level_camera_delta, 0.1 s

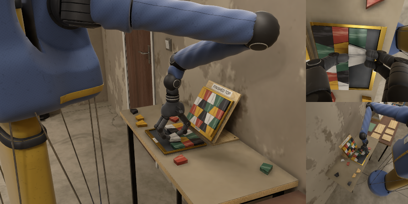R 70 626 1298, 0 100 0, -94 0 -35, 41, tips 0 -32 159, 15 31 160, -15 31 160. Base. Camera 669, -1 33 94, 100 4 0

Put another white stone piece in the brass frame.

R501508501500500500486t500513494i500489496m500489496 B500500500
